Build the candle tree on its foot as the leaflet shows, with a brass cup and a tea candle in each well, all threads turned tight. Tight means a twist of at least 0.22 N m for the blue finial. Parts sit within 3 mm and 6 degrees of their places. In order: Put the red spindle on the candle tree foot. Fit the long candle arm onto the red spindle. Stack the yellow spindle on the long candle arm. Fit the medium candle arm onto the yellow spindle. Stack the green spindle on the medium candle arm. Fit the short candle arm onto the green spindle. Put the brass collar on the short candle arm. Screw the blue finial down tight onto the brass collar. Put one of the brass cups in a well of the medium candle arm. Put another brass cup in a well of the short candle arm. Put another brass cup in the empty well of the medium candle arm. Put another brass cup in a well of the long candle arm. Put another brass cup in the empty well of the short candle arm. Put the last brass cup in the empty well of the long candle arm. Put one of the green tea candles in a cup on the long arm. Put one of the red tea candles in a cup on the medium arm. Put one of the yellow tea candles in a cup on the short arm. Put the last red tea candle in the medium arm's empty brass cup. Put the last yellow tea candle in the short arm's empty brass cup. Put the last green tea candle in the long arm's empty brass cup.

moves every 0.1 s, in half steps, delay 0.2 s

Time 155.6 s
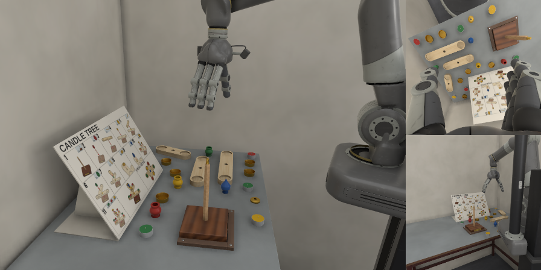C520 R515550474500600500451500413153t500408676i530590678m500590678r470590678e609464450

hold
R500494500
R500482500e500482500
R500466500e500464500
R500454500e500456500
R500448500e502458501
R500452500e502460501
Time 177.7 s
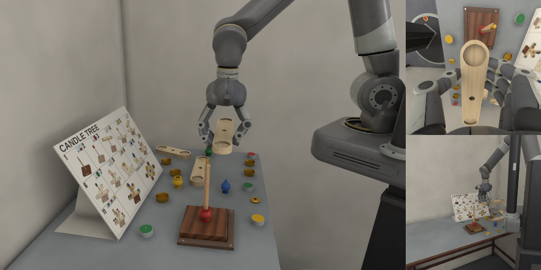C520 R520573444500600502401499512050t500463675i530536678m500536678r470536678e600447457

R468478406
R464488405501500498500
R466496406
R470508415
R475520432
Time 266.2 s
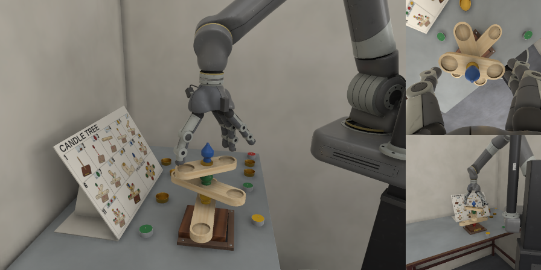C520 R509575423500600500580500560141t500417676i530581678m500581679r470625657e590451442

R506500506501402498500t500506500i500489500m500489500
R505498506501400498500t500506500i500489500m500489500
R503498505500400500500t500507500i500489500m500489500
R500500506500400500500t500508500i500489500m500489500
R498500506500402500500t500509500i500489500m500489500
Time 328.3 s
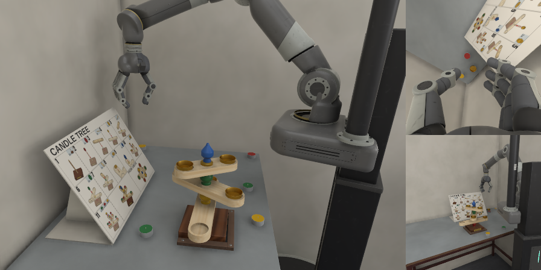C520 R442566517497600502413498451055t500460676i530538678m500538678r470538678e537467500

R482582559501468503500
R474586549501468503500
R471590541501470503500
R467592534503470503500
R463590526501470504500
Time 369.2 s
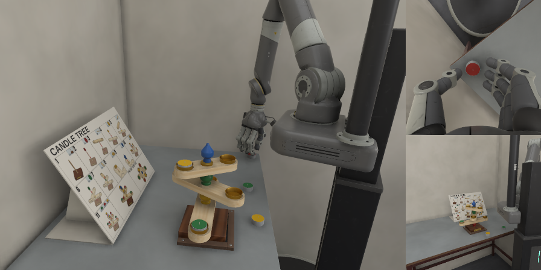C520 R564624549497600498427496432050t500462676i530535678m500536678r470535678e576460526

R499516502
R499530502t500504500i500496500m500495500r500496500
R497530501t500505500i500495500r500495500
R499522502500498500500t500505500i500495500m500495500r500495500
R500512500t500505500i500495500m500495500r500495500
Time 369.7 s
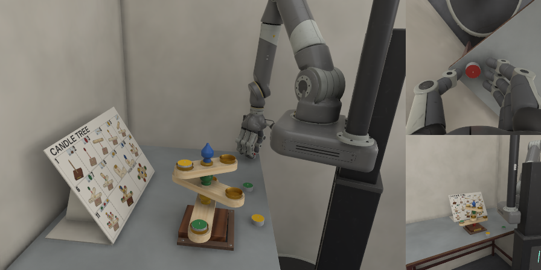C520 R564628549497600497426496432047t500464676i530534678m500534678r470534678e575462529

Rt500502500i500499500m500498500r500499500
Rt500512497i500494499m500494499r500494499
Rt500522493i500489497m500488497r500489497
Rt500524491i500487496m500486496r500487496
Rt500514495i500494498m500488496r500494498
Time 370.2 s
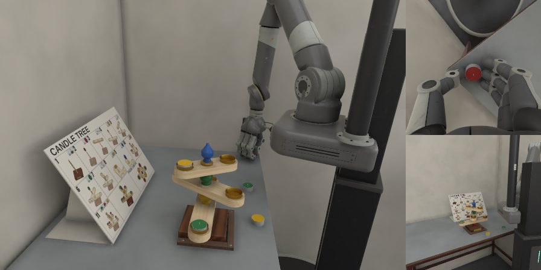C520 R564630549497600498427496432034t500472675i530527678m500529678r470527678e574465532

Rt500507498i500499500m500487497r500499500
Rt500501501i500503502m500488498r500503502
R500498500t500498501i500505502m500490498r500505502
R500480500t500498501i500505502r500505502
R496458499t500499500i500504501m500493498r500504501
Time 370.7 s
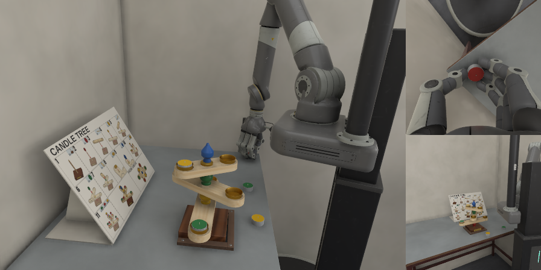C520 R564630549497600498427496432033t500476674i530520676m500532679r470520676e575465532

R481436492t500499500i500503501m500494499r500503501
R465424485m500495499
R447422475
R437426466498498499500t500501500i500501500m500497499r500501500
R433430458t500501500
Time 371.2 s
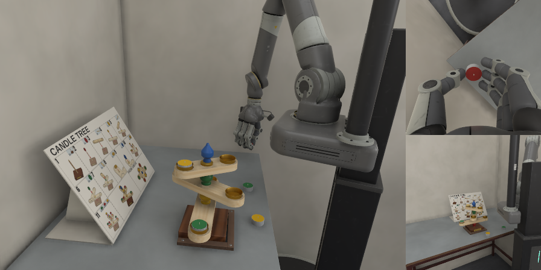C520 R559615547497600498427496432035t500471676i530525678m500528678r470525678e576455518

R433432454500498500500i500501500r500501500
R433436446500496500500
R437440439
R443444434498498499500
R447446427m500497500
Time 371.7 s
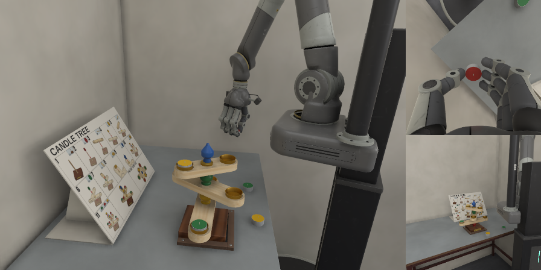C520 R540596534497600498429497430035t500470676i530526678m500528678r470526678e578446495

R451450420497498501500
R455452415497496501500
R463456411
R468458408498498499500
R473462404497498501500
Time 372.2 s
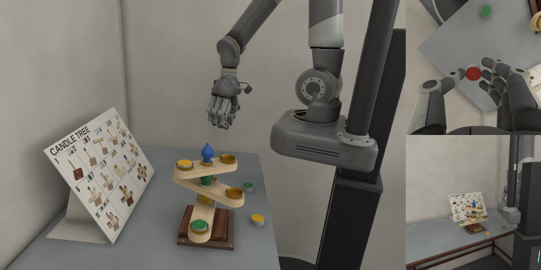C520 R527581512497600498430497428035t500470676i530526678m500528679r470526678e588442479

R478464403497496501500
R486466402
R491468399t500501500m500498499
R498474397496496501500
R505480395
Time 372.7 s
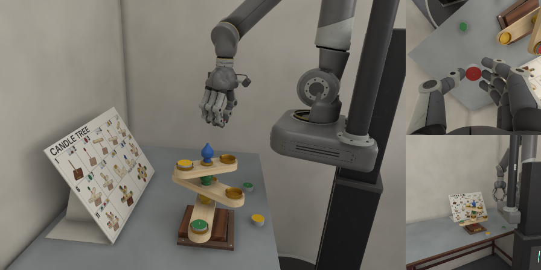C520 R521571486497600498432497427035t500470676i530526678m500528679r470526678e598442470

R512484395498496499500
R517488397
R520494395496498499500
R524498396496496501500
R526504397
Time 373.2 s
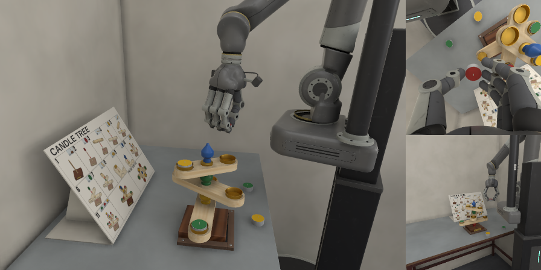C520 R524566457497600498434497425035t500470676i530526678m500528678r470526678e608443465

R526510395496496499500
R524518396
R518526401498496499500
R507538408
R496550417
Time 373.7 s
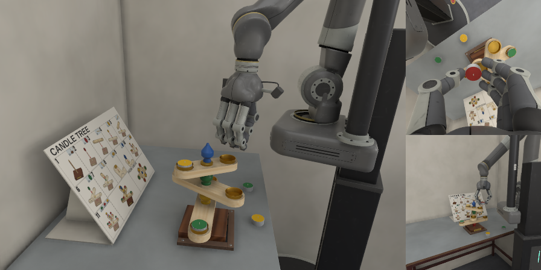C520 R531569428497600498436496423035t500470676i530526678m500528678r470526678e607443465

R483560434496498501500
R475568452496496501500e371520504
R478562470e402522493
R486548485
R493528496
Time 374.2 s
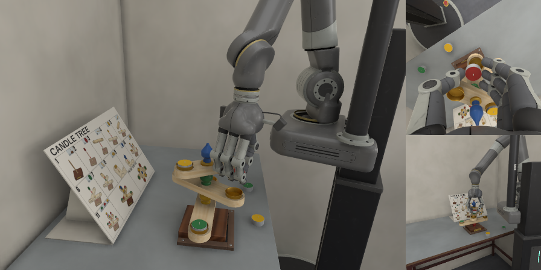C520 R528584411498600497438496421035t500470676i530526678m500528678r470526678e576444467

hold
hold
hold
hold
hold
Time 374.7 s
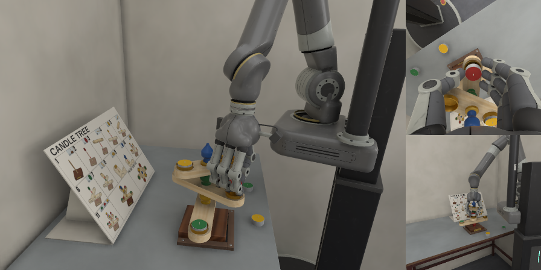C520 R526589409497600496438495421035t500470676i530526678m500528678r470526678e567447466

hold
R502504501
R502510501
R500510500
R500510500
R500512500
R499512502
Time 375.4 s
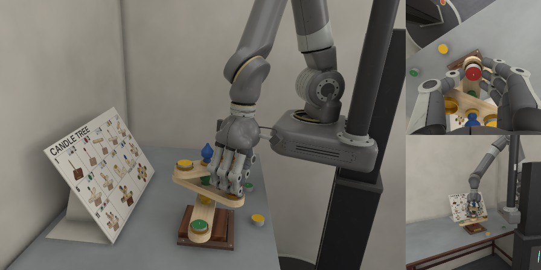C520 R526591409497600496438495421035t500470676i530526678m500528678r470526678e566447466

R499508502
hold
hold
hold
Rt500501500m500499500
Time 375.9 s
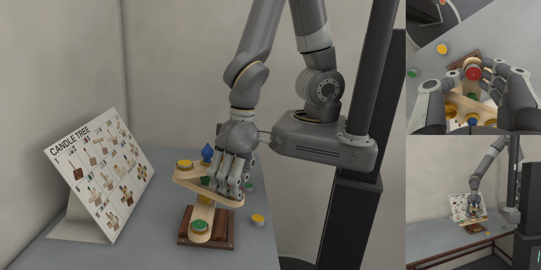C520 R526593410497600496438495421035t500470676i530526678m500528678r470526678e563448465

Rt500499500i500501500m500501500r500501500
R500498500t500498500i500503500m500502500r500503500
R500490500t500496500i500504500m500504500r500504500
R500480500t500495500i500505500m500505500r500505500
R502472501t500495500i500506500r500505500
R503464499t500497500r500504500
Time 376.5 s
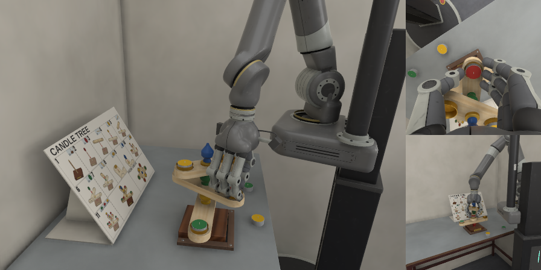C520 R526592409497600496438495421039t500468676i530528678m500530678r470528678e564448465

R503448499r500503500
R503432499
R504420501
R501416503
R497422501
